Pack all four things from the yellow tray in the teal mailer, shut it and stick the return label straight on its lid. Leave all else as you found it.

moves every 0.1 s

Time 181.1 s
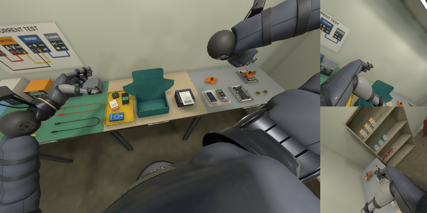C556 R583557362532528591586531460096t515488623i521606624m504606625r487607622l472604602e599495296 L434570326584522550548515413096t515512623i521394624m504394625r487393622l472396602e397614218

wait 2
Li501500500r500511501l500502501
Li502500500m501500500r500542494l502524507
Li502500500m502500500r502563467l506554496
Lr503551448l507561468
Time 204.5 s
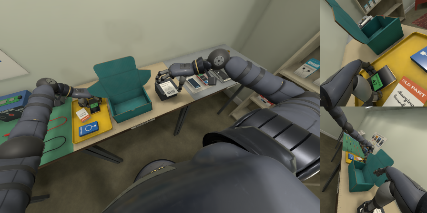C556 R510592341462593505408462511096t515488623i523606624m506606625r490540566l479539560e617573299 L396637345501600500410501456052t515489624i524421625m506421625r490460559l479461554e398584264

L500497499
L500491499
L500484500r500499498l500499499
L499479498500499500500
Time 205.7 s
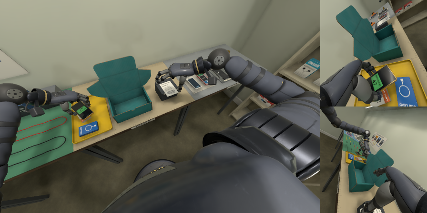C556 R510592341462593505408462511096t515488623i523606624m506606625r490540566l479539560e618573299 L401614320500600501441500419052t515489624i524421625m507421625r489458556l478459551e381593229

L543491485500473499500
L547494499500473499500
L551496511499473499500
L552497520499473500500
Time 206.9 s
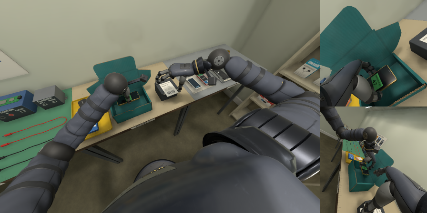C556 R510592341462593505408462512096t515488623i523606624m506606625r490540566l479539560e617573299 L456612340499600500543501410052t515489624i524421625m507421625r489458556l478459551e413597267

Le500499501
hold
hold
L500512500e492497497
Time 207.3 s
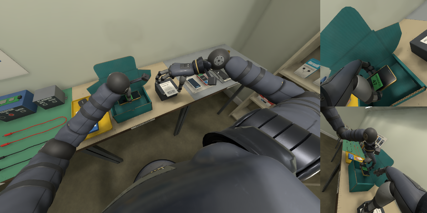C556 R510592341462593505408462511096t515488623i523606624m506606625r490540566l479539560e618573299 L457612341499600500543501410052t515489624i524421625m507421625r489458556l478459551e414597267

L500525500e490500494
L499533500e494508490
L499535499e499513488
L500534499e500513488
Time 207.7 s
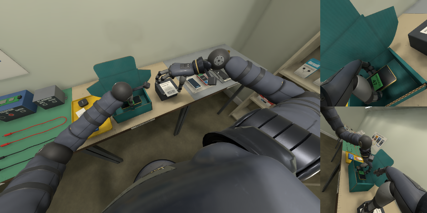C556 R510592341462593505408462512096t515488623i523606624m506606625r490540566l479539560e618573299 L457625341499600500543501410052t515489624i524421625m507421625r489458556l478459551e411599264

L500531499e501512490
L500526500e501509492
L500519500
L500510499
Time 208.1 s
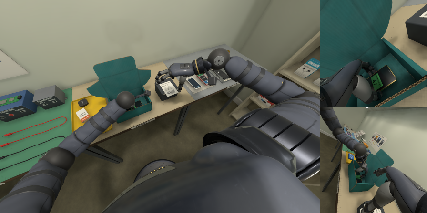C556 R510592341462593505408462511096t515488623i523606624m506606625r490540566l479539560e618573299 L457637341499600500543501410052t515489624i524421625m507421625r489458556l478459551e412603260

hold
hold
L500500500t502481498i499509499m499509498
Lt501493500i500503500m500503500
L501499499t500501500i500499500m500499500
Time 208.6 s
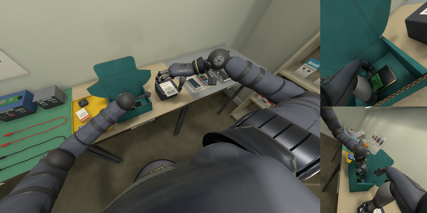C556 R510592341462593505408462511096t515488623i523606624m506606625r490540566l479539560e618573299 L456637340499600500543501410054t515490624i524420625m506421625r489458556l478459551e412603260

Lt500502500i500498500m500498500
Lt500503500i500497500m500497500
Lt500504500i500496500m500496500
Lt500504500i500494500m500494500r500500503l500500503
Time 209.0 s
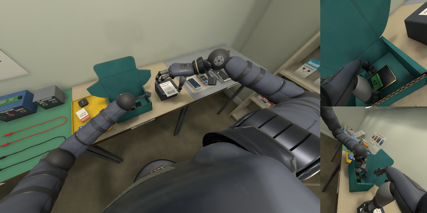C556 R510592341462593505408462511096t515488623i523606624m506606625r490540566l479539560e618573299 L457637340499600500543501410062t515494624i524416625m506417625r489458556l478459551e412604260

Lt500502500r500501504l500501503
Lr500502507l501502506
Lt500499500r500501504
Lr500500504l500500503
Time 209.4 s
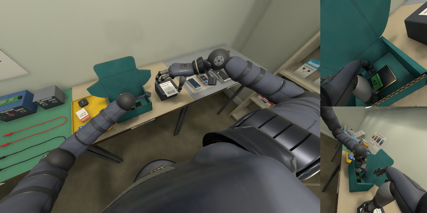C556 R510592341462593505408462511096t515488623i523606624m506606625r490540566l479539560e618573299 L457637340499600500543501410066t515494624i524413625m506413625r490459562l478461557e412604260

L500499500r500500502l501500502
L500496499r500500502
L500484499r500500502l501500501
L499470500l500500501
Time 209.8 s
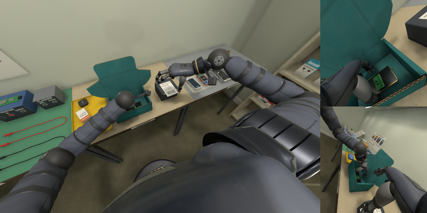C556 R510592341462593505408462511096t515488623i523606624m506606625r490540566l479539560e618573299 L457635340499600500543501410066t515494624i524413625m506413625r490459565l479461559e412603261

L500455500r500501501
L498449496500502500500e493480513
L488456482501508501500
L475470468501515503500
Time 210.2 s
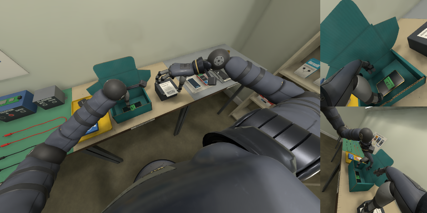C556 R510593341462593504408462512096t515488623i523606624m506606625r490540566l479539560e617573299 L453614335498600502536502407066t515494624i524413625m506413625r490460566l478461559e407596263

L465484459501520504500
L459493458501523504500
L454498462501524504500
L451500467500523505500e452481436
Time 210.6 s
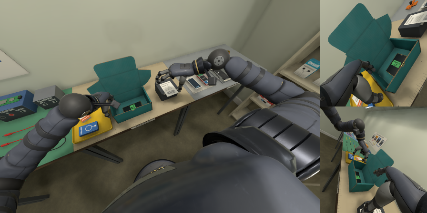C556 R510592341462593505408462511096t515488623i523606624m506606625r490540566l479539560e618573299 L435611319492600506503506400066t515494624i524413625m506413625r490460566l478461559e387593243

L449501471500523505500
L447502475501523504500
L445503481501524504500
L443506489501525504500
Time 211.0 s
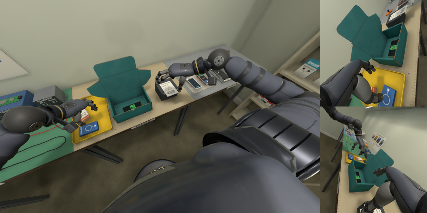C556 R510592341462593505408462511096t515488623i523606624m506606625r490540566l479539560e618573299 L415611310488599509473506404066t515494624i524413625m506413625r490460566l478461559e373582216

L446510506501525504500
L451514522502524504500
L459516534502522504500
L466517537502519504500
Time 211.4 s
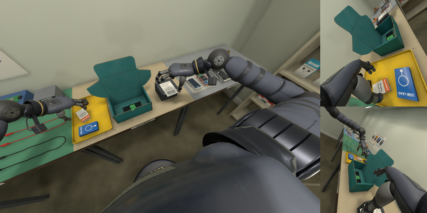C556 R510592341462593505408462511096t515488623i523606624m506606625r490540566l479539560e618573299 L392617319487598517438505421066t515494624i524413625m506413625r490460566l478461559e371578214

L477519528501514503500
L486519516501508503500
L494512506
L498504501500501501500
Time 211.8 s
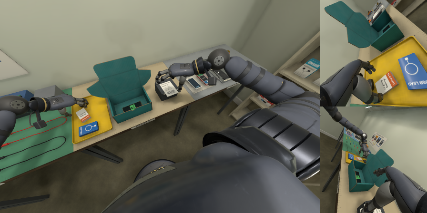C556 R510592341462593505408462511096t515488623i523606624m506606625r490540566l479539560e618573299 L387624326486597519430504428066t515494624i524413625m506413625r490460566l478461559e373582223

hold
hold
L500510501t500499500i500501500
L499520501t500494500i500503500m500503500r500500499l501500499
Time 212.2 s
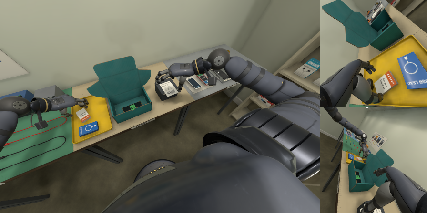C556 R510592341462593505408462511096t515488623i523606624m506606625r490540566l479539560e617573299 L387626326486597519430504429065t515494624i524413625m506413625r490460566l478461559e374582223

L499524501t500499500i500501500m500501500r500500501l501500500
L499522501
L499520501t500501500r500500501
L500516501
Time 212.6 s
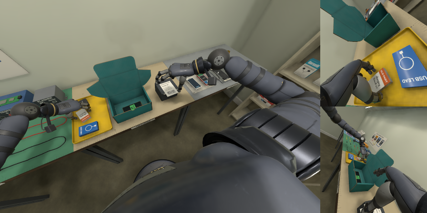C556 R510592341462593505408462511096t515488623i523606624m506606625r490540566l479539560e618573299 L386635326486597519430504428063t515492624i524414625m506414625r490460566l479461559e376586224

L500510501
L500504500
hold
hold
Lt500495500i500504500m500504500
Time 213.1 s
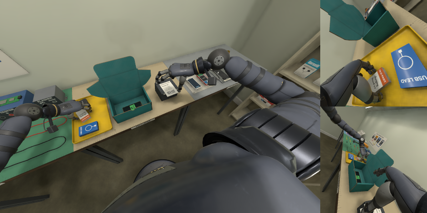C556 R510592341462593505408462511096t515488623i523606624m506606625r490540566l479539560e617573299 L386637327486597519430504428063t515492624i524414625m506414625r490460566l479461559e376587224

Li500505500m500505500
Lt500494500i500505500m500505500
Li500505500m500505500
Lt501495500i500505500m500505500
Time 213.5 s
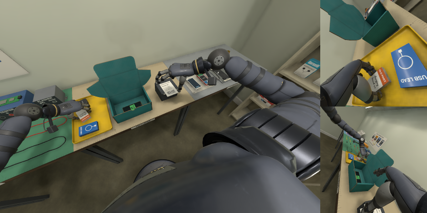C556 R510592341462593505408462511096t515488623i523606624m506606625r490540566l479539560e617573299 L386637327486597519430504428053t514488624i524420625m506421625r490460566l479461559e376587224

Lt501495500i500505500m500505500
Li500505500m500505500
Lt501495500i500505500m500505500
Lt501500500i500505500m500499500
Lt500499500i500501500m500501500
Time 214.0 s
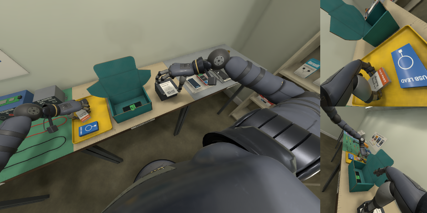C556 R510592341462593505408462511096t515488623i523606624m506606625r490540566l479539560e617573299 L386637327486597519430504428047t515487624i524425626m506425626r490460566l479461559e376587224

Lt501494500i500502500m500503499r500500499
Lt501489499i499504499m500506498r500500497l500500498
Lt501486498i499505499m500506498
Lt501487499r500500497l501500497
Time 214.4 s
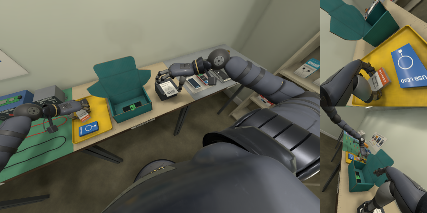C556 R510592341462593505408462511096t515488623i523606624m506606625r490540566l479539560e617573299 L386637327486597519430504428046t514486624i524425625m506426625r490460565l479461558e376587224

Li500506499m500506499r500500497
Lr500500497l501499497
Lr500500497
L500499500
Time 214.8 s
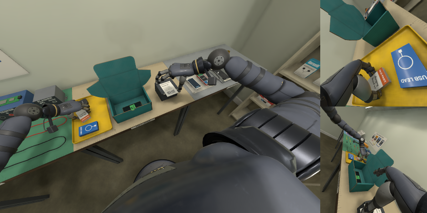C556 R510592341462593505408462511096t515488623i523606624m506606625r490540566l479539560e617573299 L386637327486597519430504428045t514486624i524426625m506426625r490460560l479460554e376587224

L501487499r500499497l500500498
L504473499
L516463496500502500500
L530462492500505500500t501487498r500499498l500499498e493486497
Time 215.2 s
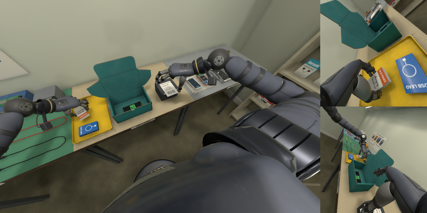C556 R510592341462593505408462511096t515488623i523606624m506606625r490540566l479539560e618573299 L391625326487597519429504430045t514486624i524426625m507426625r490459558l479460553e375584223

L542466489500506500500e494488497
L549472488500507499500
L553477493500507499500r500499499l500499499
L555481500500508500500
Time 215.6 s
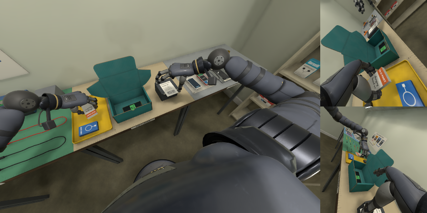C556 R510592341462593505408462511096t515488623i523606624m506606625r490540566l479539560e618573299 L412614322489597521422504438045t515485624i524426625m507426625r490458556l478458551e373581224

L556487509500508500500
L556492517499508500500
L555496524499508499500
L553499527500508499500
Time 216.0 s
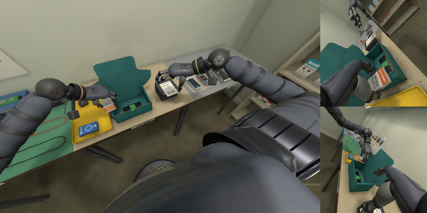C556 R510592341463593505408462511096t515488623i523606624m506606625r490540566l479539560e618573299 L433611328491597521416504446045t515485624i524426625m507426625r490458556l478458551e379583240

L550501528501508500500
L547502527501508500500e527499541
L538502522500506500500
L527501516500504500500
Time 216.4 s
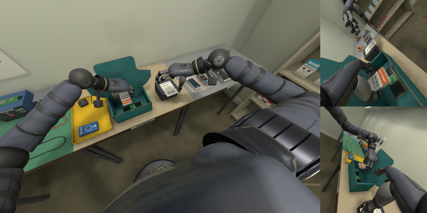C556 R510592341463593505408462511096t515488623i523606624m506606625r490540566l479539560e617573299 L454612340493597522410504456045t515485624i524426625m507426625r490458556l478458551e390583257

L514501509
hold
hold
hold
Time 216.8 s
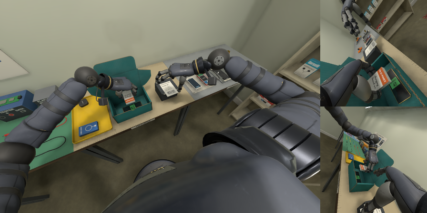C556 R510592341462593505408462511096t515488623i523606624m506606625r490540566l479539560e618573299 L457612342494597522410504457045t515485624i524426625m507426625r490458556l478458551e393583261

L500511500
L500524500
L499531499
L499532499
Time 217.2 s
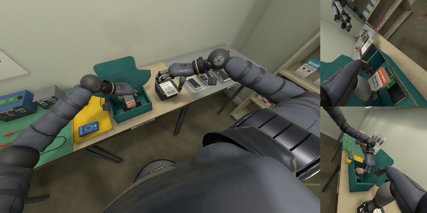C556 R510592341462593505408462511096t515488623i523606624m506606625r490540566l479539560e618573299 L457622342494597522410504457045t515485624i524426625m507426625r490458556l478458551e394587259

L499531500
L500529500
L500524500
L500517500
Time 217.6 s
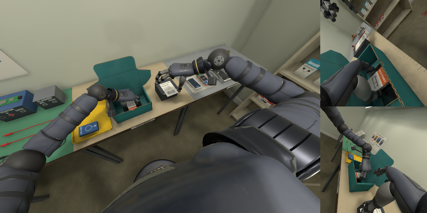C556 R510592341462593505408462511096t515488623i523606624m506606625r490540566l479539560e618573299 L457633342494597522410504457045t515485624i524426625m507426625r490458556l478458551e396593256

L500509499
hold
L500500500
hold
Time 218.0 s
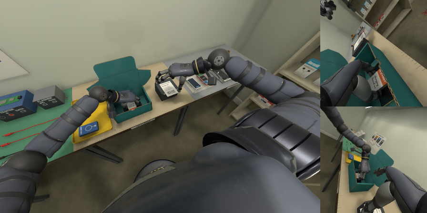C556 R510592341462593505408462511096t515488623i523606624m506606625r490540566l479539560e618573299 L456635342494597522410504457045t515485624i524426625m507426625r490458556l478458551e396594256

Lt502491499i499504499m500505499r499499500
Lt500497500i500501500m500502500r500499500
L499499499t500501500i500499500m500499500r500501500
Lt500502500i500498500m500498500r500501500
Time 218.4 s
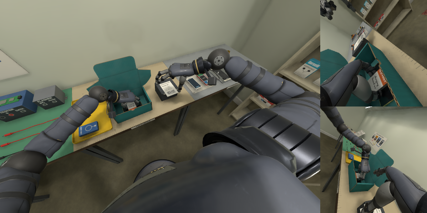C556 R510592341462593505408462511096t515488623i523606624m506606625r490540566l479539560e618573299 L456635342494597522410504457048t515487624i524424625m507424626r490458556l478458551e396594256

L498496499t500503500i500497500m500497500
L499484500t500504500i500496500m500496500
L499469500t500510500i500488500m500487500r500500503l500502504
L497456499t500517500i500480500m500480500r500501503l500501503
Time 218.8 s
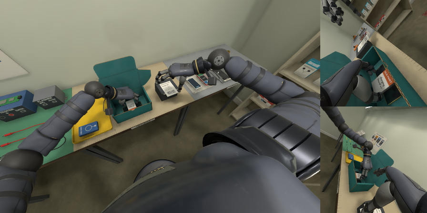C556 R510592341462593505408462511096t515488623i523606624m506606625r490540566l479539560e618573299 L456628342494597522410504457058t515492624i524419625m507419626r490458557l478459551e395591256

L492451495t500520499i500479500m500475500r500501507l501502506
L477461485501500501500l501501503
L462477474502501501500l500500502
L452489469502501501500i500496499r500500502l500500502e468491460
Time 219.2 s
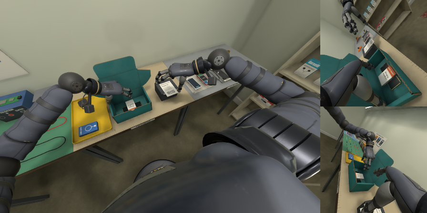C556 R510592341462593504408462512096t515488623i523606624m506606625r490540566l479539560e617573299 L447612336493597524410504458096t515511623i524398625m507394626r490460563l479460556e386584251

L450496467502501501500r500500502e470492455
L451501467502501501500r500500502e474494451
L452504466501501502500l500500502
L453508466501500502500r500500501
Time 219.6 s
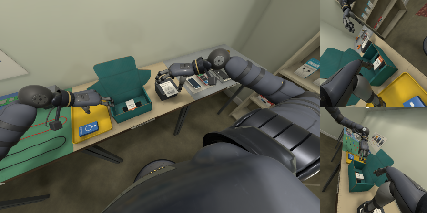C556 R510592341462593505408462511096t515488623i523606624m506606625r490540566l479539560e618573299 L423612320491596528409503459096t515512623i524394624m507394626r490460566l478461559e375581231

L455513465502500501500
L458517465502501501500l501500500
L462520468501501502500
L473521477
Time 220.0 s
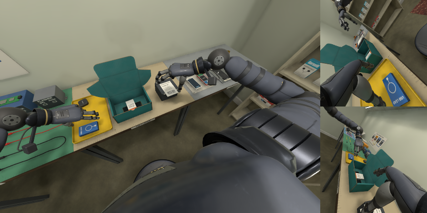C556 R510592341462593505408462511096t515488623i523606624m506606625r490540566l479539560e618573299 L406619306489595530408502460096t515512623i524394624m507394626r490460566l479461559e371579210

L484520487
L493513495500500500500
hold
hold
hold
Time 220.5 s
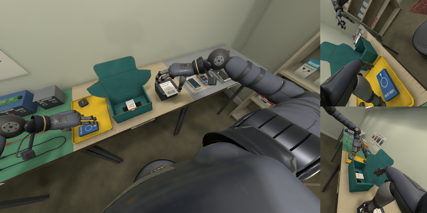C556 R510592341462593505408462511096t515488623i523606624m506606625r490540566l479539560e618573299 L403624303489595531408502460096t515512623i524394624m507394626r490460566l479461559e371579205

hold
L500510501
L500520502
L500524502
